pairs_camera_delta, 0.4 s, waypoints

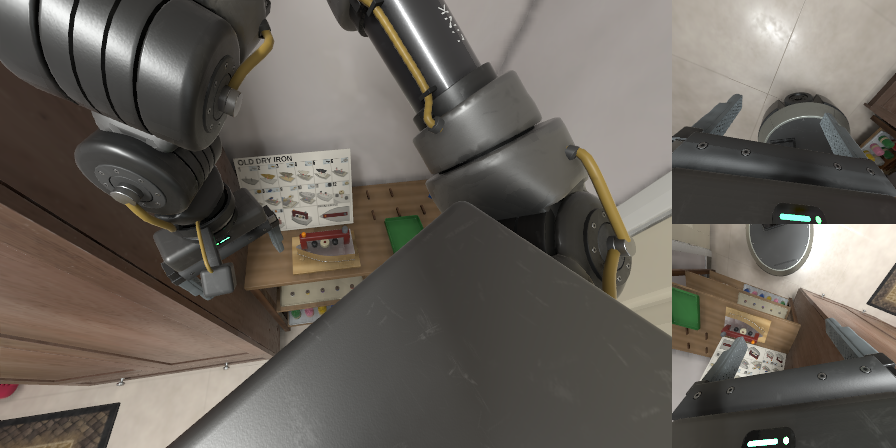R -141 64 360, 0 57 82, -77 53 -37, 110. L -277 960 595, 0 57 82, -32 -78 54, 110. Base. Head -40 55. Camera 1609, -1 -58 -81

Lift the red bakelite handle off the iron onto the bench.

R: position x=-6 y=-6 z=+9 rotation rx=-0.6 ry=+0.3 rz=-0.2 | L: position x=-4 y=-5 z=+4 rotation rx=-0.5 ry=+0.3 rz=-0.2 | base forward=+82 left=-7 turn_left=-10.3 | head pan=+0.3 tilt=+0.0
